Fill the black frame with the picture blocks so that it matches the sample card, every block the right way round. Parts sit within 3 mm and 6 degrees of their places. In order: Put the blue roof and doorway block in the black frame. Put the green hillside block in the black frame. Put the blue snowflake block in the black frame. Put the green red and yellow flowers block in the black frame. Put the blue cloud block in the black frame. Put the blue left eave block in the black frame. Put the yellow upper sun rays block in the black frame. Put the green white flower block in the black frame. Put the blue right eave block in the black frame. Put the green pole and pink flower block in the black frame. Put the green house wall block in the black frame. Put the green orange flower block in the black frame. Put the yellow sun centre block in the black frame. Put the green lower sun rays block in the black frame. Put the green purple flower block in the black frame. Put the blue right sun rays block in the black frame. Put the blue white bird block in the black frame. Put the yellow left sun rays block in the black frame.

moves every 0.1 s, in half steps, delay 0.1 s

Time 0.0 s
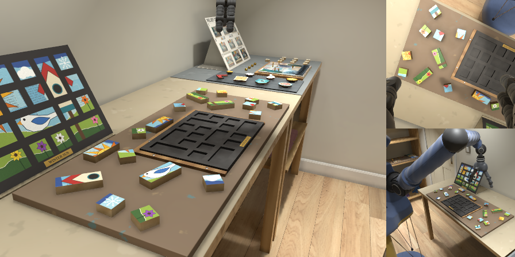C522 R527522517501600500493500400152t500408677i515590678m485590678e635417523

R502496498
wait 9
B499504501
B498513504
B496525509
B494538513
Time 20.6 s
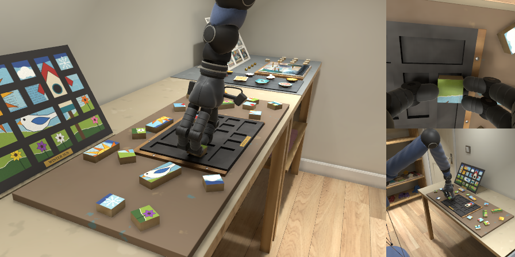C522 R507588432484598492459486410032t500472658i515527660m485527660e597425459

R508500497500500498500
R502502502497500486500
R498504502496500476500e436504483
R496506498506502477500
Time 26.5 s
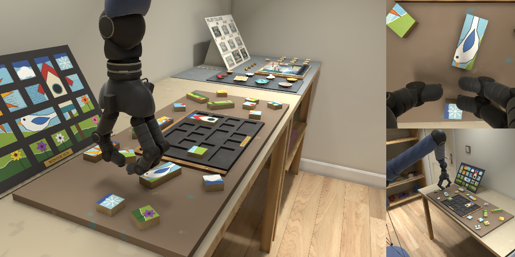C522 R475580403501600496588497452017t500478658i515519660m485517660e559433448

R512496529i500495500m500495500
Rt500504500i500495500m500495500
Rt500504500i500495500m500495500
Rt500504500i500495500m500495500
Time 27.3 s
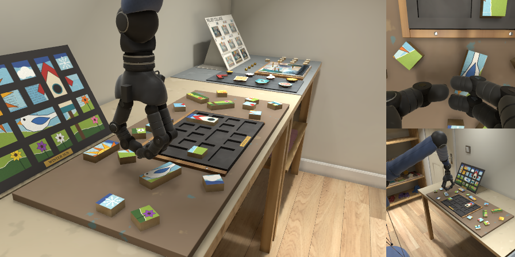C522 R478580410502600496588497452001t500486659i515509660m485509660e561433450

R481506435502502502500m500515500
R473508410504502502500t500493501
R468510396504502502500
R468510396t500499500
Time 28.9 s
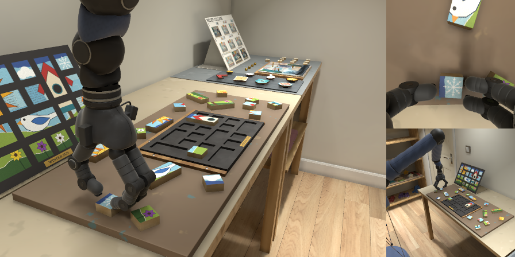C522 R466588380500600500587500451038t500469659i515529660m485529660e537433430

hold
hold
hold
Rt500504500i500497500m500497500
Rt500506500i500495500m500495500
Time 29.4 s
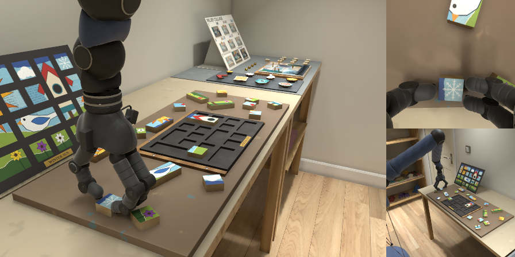C522 R467589380500600500587500451038t500469659i515529660m485529660e536434430

Rm500495500
Ri500495500m500495500
Rt500499500i500499500m500499500
Rt500501498i500499499m500498499
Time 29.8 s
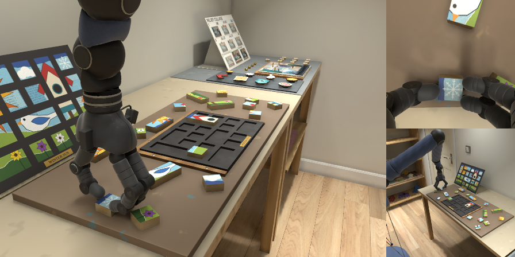C522 R467589380500600500587500451030t500473659i515525660m485525660e536433430

R502496500i500499499
R502484500t500503498i500497499m500497499
R502470500t500503499
R507464511t500504499
R514464531498500500500i500497499m500496499
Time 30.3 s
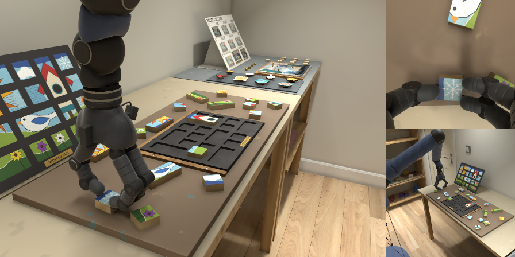C522 R467586381500600500587500451029t500473658i515525660m485524660e539431431

R525470564t500505499i500496499
R533476592498498498500t500505498m500495498e567512567
R541484609496496498500e576520572
R543490619496498498500e580520570
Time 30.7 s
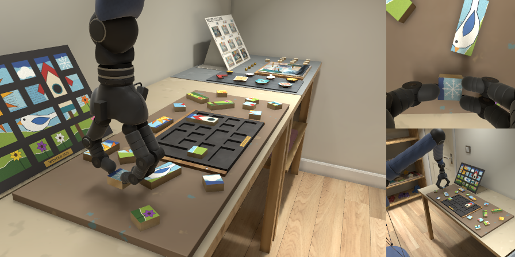C522 R472580396500600498588498452029t500473659i515524660m485524660e554432444

R546492623498498498500e579522564
R546494621498498498500
R546496621498498498500
R544496623498498496500
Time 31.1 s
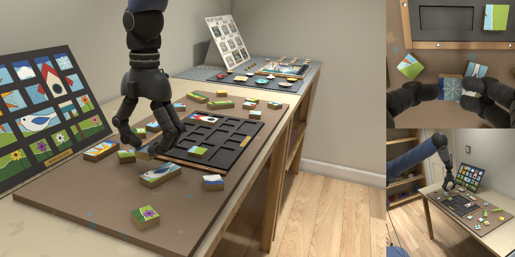C522 R481580418501600494588496453029t500473659i515524660m485524660e568436455

R544496623498498496500
R546496623500498498500
R546496623500496498500
R546496623498496498500
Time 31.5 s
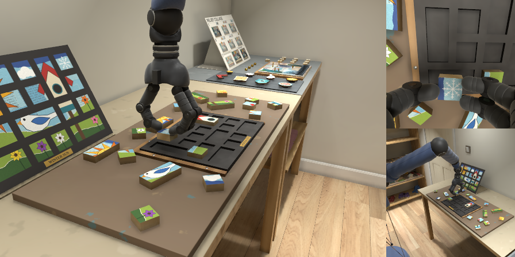C522 R492580447503599490589493455029t500473659i515524660m485524660e588441466

R544496625498498498500
R546496625500498498500
R546496625500498498500e512498503
R546494621498498498500
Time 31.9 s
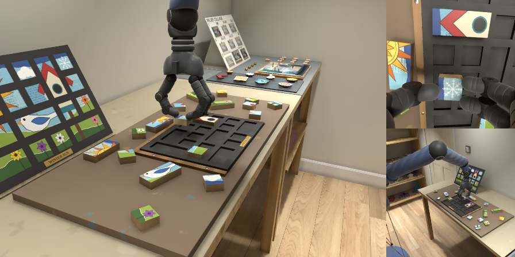C522 R500580470504599487590491457029t500473659i515524660m485524660e595442468

R543494617498498498500
R541498607500498498500
R531498584500498498500
R520496553
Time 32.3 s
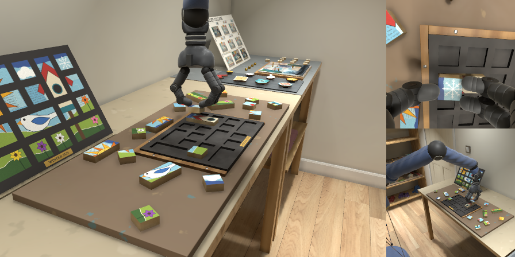C522 R510580497505599485590489459029t500473659i515524660m485524660e597442469

R512496525
hold
hold
hold
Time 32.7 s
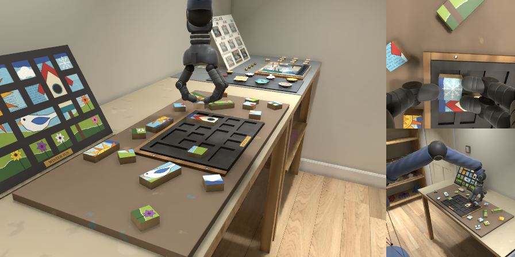C522 R512580502506599484590488459029t500473659i515524660m485524660e597442469

hold
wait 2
R502496496
hold
hold
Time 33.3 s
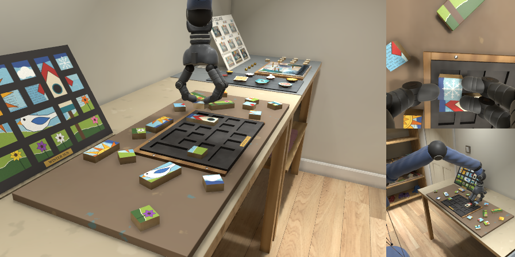C522 R512580502506599485590488459029t500473659i515524660m485524660e596442469

hold
R504514496498498498500
R506528494
R506528496498500498500
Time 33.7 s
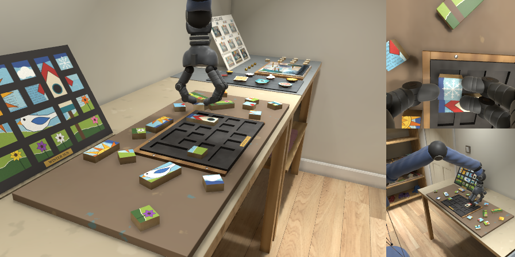C522 R512584502507598484591487460029t500473659i515524660m485524660e595444469

R504516500
R502504502
R500498500502500500500
R500498496514500497500
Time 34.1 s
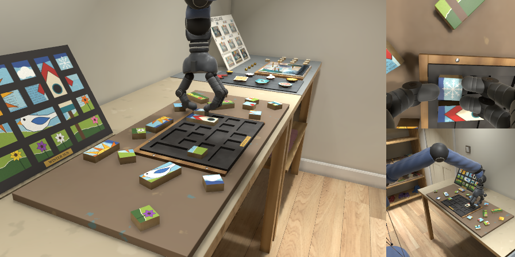C522 R512586502508598483590486460029t500473659i515524660m485524660e594446470

R499500492524500496500
R501502492525500506500e503480492
R505504492517500517500e530478498
Re528490502
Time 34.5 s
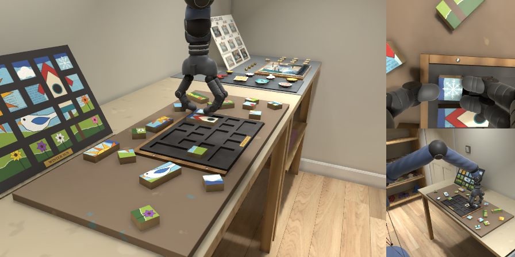C522 R512588501504600499591496458029t500473659i515525660m485525660e596440468

R506498498502500506500
R502500498500500502500
hold
R502498498
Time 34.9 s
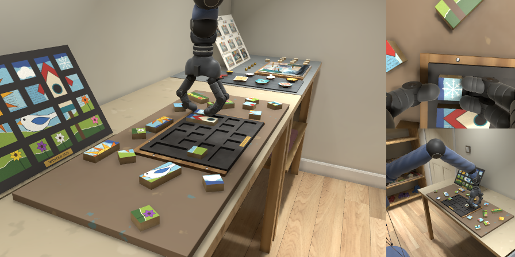C522 R512588501502600500591498458029t500473659i515524660m485524660e598439468

Rt500504498m500496499
Rt500501500i500499500m500499500
R502496498t500499500i500501500m500501500
R502494498t500498500i500502500m500502500
R502490498t500496500i500504500m500504500
R502480498i500505500m500505500
R502472502500498500500
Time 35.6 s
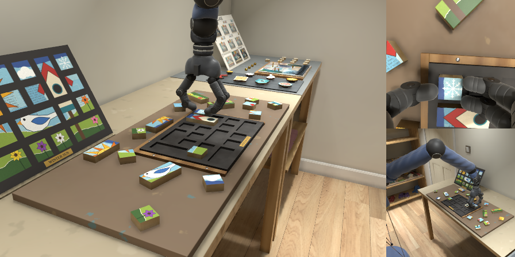C522 R512586501502600500591498458035t500470659i515528660m485528660e599438467

R501476516500488500500i500502500m500502500
R501486536500474500500
R498494572500454502500
R496496603500436502500
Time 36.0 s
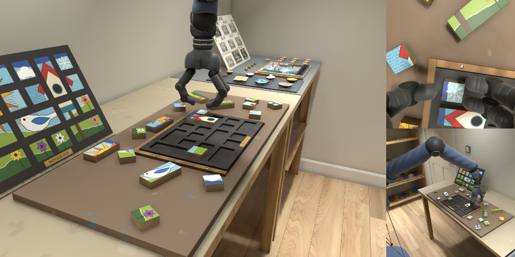C522 R512583510501600500597499476038t500469659i515530660m485530660e595436466

R495498619500426502500
R495498621500422502500
R497504617500424504500
R499508610502428504500
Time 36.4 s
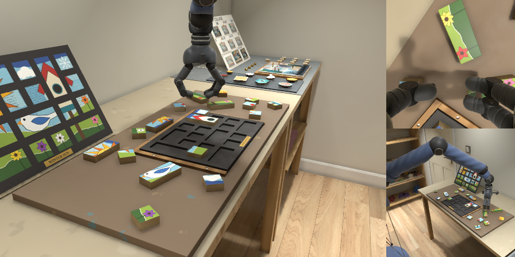C522 R510583532501600499597499524038t500469659i515530660m485530660e585438464

R501512592502440504500
R501516566502458502500e463562511
R501520536502476502500
R501520512
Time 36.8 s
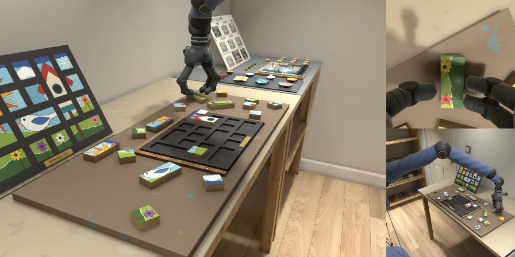C522 R510588550501600499580500560038t500469659i515530660m485530660e574449464

R502510498
R504500496
hold
R502498498
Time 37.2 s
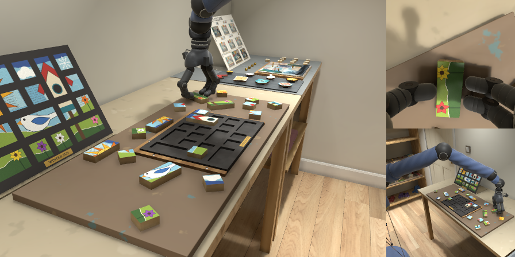C522 R510590550500600500580500560038t500469659i515530660m485530660e574450465

Rt500502500i500499500m500499500
R500496498t500506500i500495500m500495500
R498490498
R498490496502500502500t500501500i500495500m500495500
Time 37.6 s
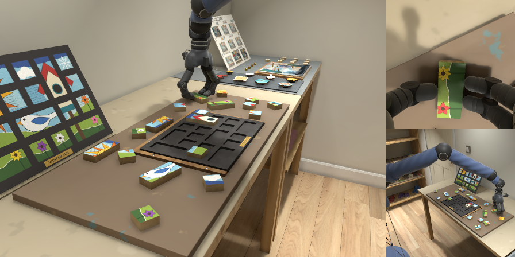C522 R509590550500600500580500560033t500472659i515527661m485527661e573450464

Rt500500499i500499499m500499499
Rt500502497i500498498m500498498
R502496498t500505497i500498498m500498498
R502488498
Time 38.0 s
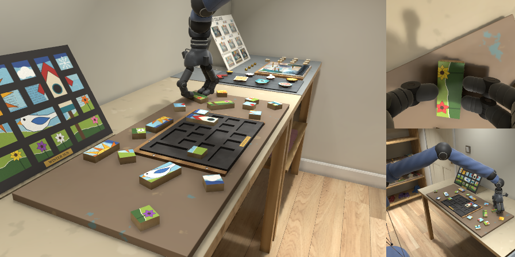C522 R509589550500600500580500560031t500472658i515526660m485526660e574449464

R502474498t500504499i500497499m500497499
R503464486500502500500t500504499
R505464467500508500500m500496499
R509470439500516502500t500505498i500496499e517462489
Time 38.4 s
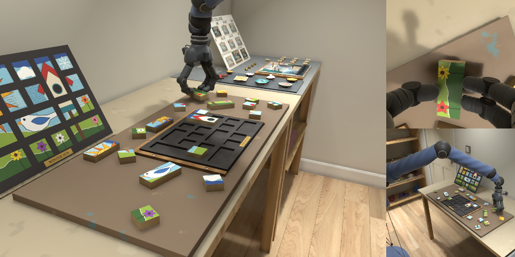C522 R509585549500600501581500559030t500472658i515526659m485526659e575446464

R511476409498522502500e521446480
R513480387498528502500e533444483
R516486376498532504500e548454492
R518492372498534504500e558466499
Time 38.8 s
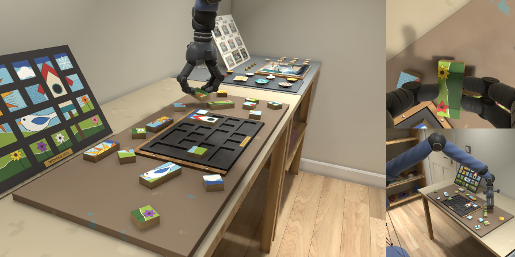C522 R512581526497600501591503541030t500472659i515525659m485525659e586429459

R518494368496534504500e556476502
R518496366496534502500e552482504
R517496364496534502500e550486504
R517494364496534504500e546490504
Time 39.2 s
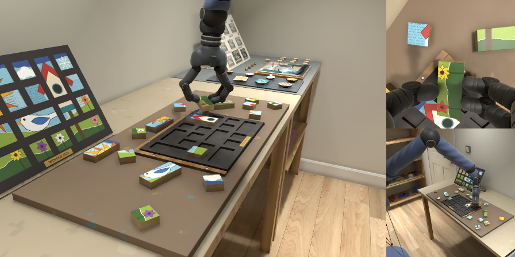C522 R515580498494600501598506517030t500472659i515525659m485525659e599422458

R517496364494534504500
R518496366494534502500
R517496364494536502500
R517496364494536504500
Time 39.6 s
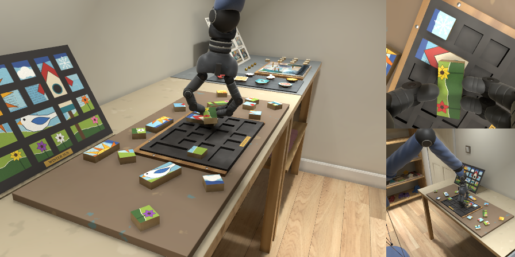C522 R518580473491600501599509495030t500472659i515525659m485525659e606420458

R519496364494534504500e517506507
R518496370494532502500e504506506
R516498376494532502500e497512508
R514500395494528502500e495516510
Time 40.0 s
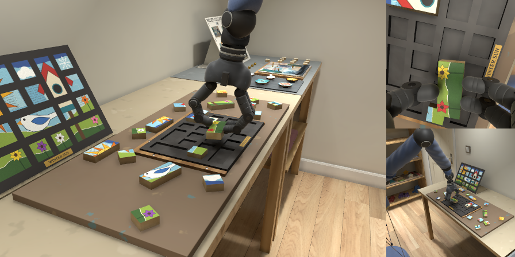C522 R521580442488599501594512467030t500472659i515525659m485525659e610420459

R512500423496520502500e495514508
R508500453496512502500e496512506
Re498510506
hold
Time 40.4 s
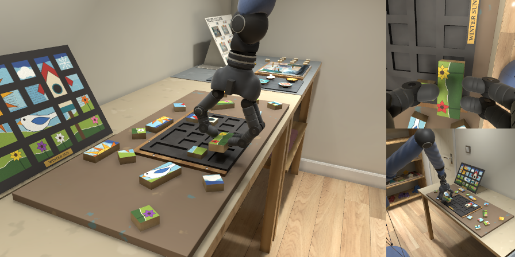C522 R523581432486599501589513457030t500472659i515525659m485525659e609421459

R502496498
hold
hold
R500498498502500504500
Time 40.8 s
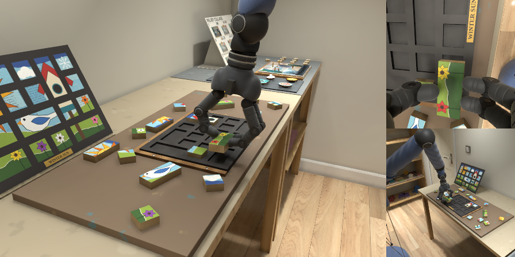C522 R523581431486599500589512457030t500472659i515525659m485525659e610421460

R500502498509502511500
R502506496514502519500
R502506496514502521500
R502504498511502517500
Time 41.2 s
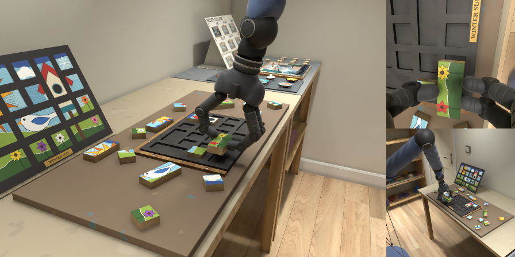C522 R522582431477597507587523457030t500472659i515525659m485525659e611422460

R502506498507502511500
R502516498
R502520498
R502518500502500500500
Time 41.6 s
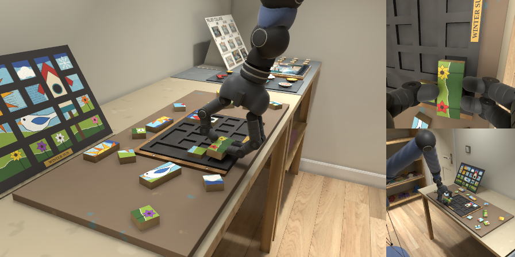C522 R522585431471595511585531458030t500472659i515525659m485525659e612425462

R504510500
R508502499
R506498498502500498500
R504500496508500493500
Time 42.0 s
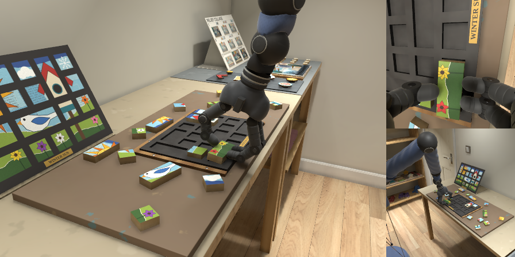C522 R523588432471595512585531458030t500472659i515525659m485525659e611427464

R500506496507500487500
R496508498500500480500t500506497i500498500m500498501
R496506498494500480500
R500504498495500488500
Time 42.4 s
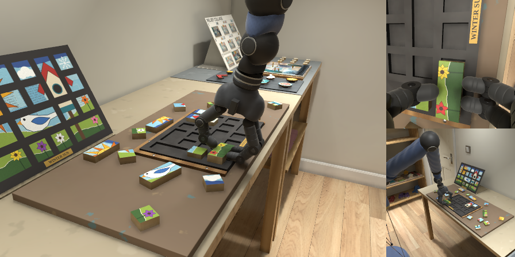C522 R522589432481597514588523459030t500472658i515525660m485526660e603428463

hold
hold
R504492498
R504478498498500498500
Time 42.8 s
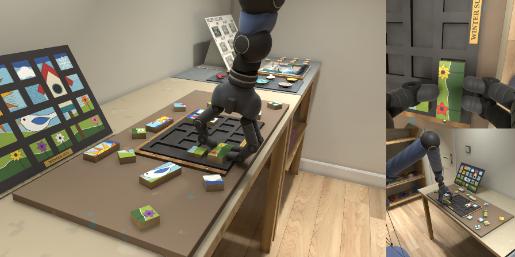C522 R522588432484598512589519459031t500473658i515526660m485526661e602427462

R504462498488500497500i500496499m500496498e538480493
R504452500478498496500e558478495
R504464500482498497500e544490501
Re516502505
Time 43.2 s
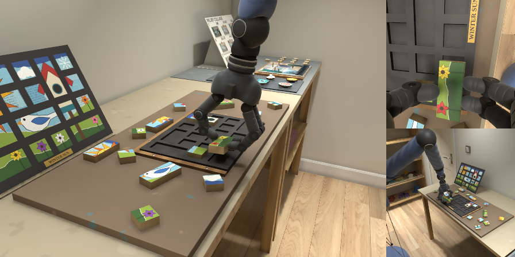C522 R523581431486599501590513458030t500473658i515525660m485526660e610423460

R500496498
hold
R502498498500500498500
R502508498504500494500
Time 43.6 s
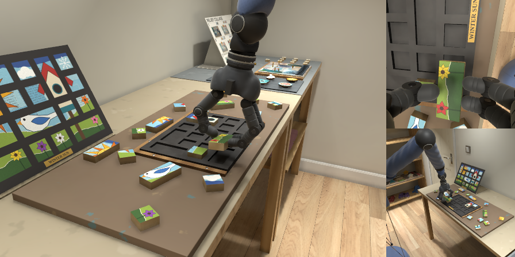C522 R522581431487599500590512457030t500473658i515525660m485526660e610423461

R500518500507498491500
R498522500509498491500
R498518500507500491500
R502514500
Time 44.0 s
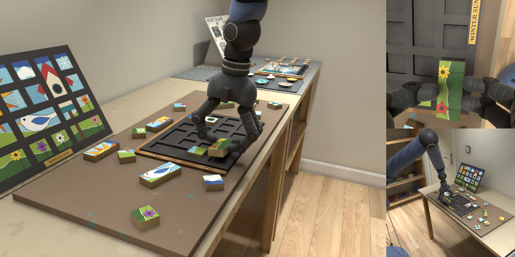C522 R522585432493600505591509459030t500473658i515525660m485526660e603424460

R502510500
R502504502
R500500504502498500500
R500500500508500499500
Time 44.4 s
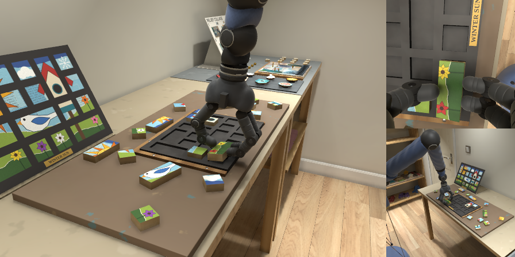C522 R522587433494600506591508459030t500473658i515525660m485526660e599426461

R502504496514500499500
R502506494512500505500
R504504494509500511500
hold
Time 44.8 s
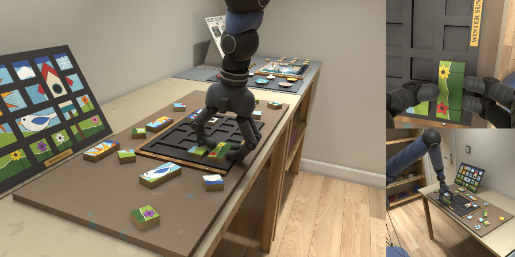C522 R522589432491599514590514460030t500473658i515526660m485526660e595426460

R504500498
hold
hold
R502498498t500502499i500498499m500498499
R502496498t500500501i500499500m500499500
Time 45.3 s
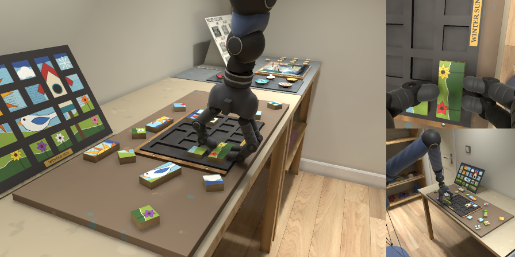C522 R522589432490598515590515460030t500473658i515526660m485526660e595426460

R500494498t500498500i500502500m500502500
R500490498t500497500i500503500m500503500
R502482498i500504500m500504500
R502474496500498500500
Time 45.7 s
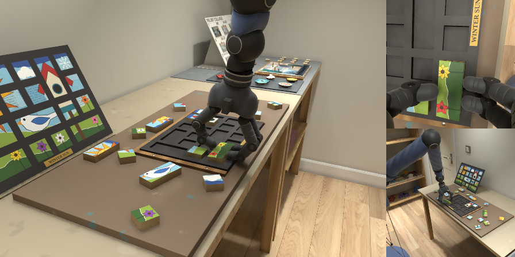C522 R522588432490598515590515460034t500471658i515527660m485527660e596425459

R499474482500490498500m500501500
R493478462498480494500
R487486431493462489500
R480492405491448487500e440500481
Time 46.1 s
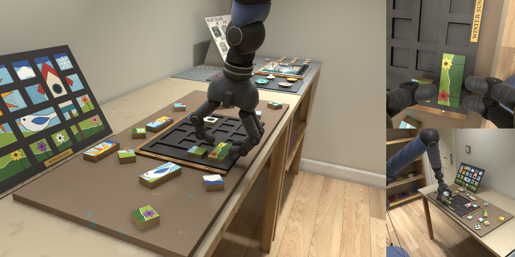C522 R521583427491599512594512469038t500469658i515530660m485530660e593422457

R478502393489440487500e424502476
R480510393489440487500e420510476
R485518417489452491500e435520485
R492524446492470495500
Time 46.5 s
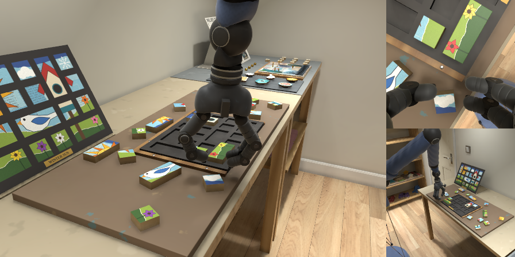C522 R516585405498600503599501510038t500469658i515530660m485530660e576422450

R496522474494486498500
R499518490
R502508498
hold
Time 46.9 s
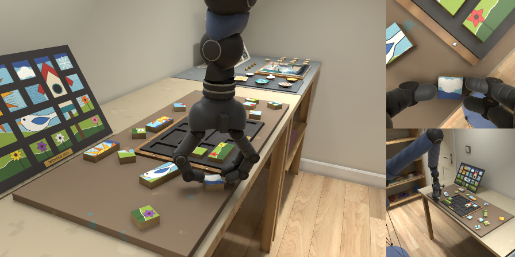C522 R515590401500600500598500520038t500469658i515530660m485530660e572425450

R502498500500500500500
hold
Rt500505500i500496500m500496500
Rt500506500i500495500m500495500
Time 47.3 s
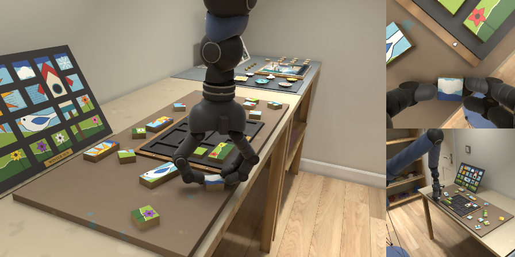C522 R515590401500600500598500520038t500469658i515530660m485530660e572425451

Ri500495500m500495500
Rt500498500i500499500m500499500
Rt500500499i500498499m500499499
Rt500502498m500498498
R502494498m500498499
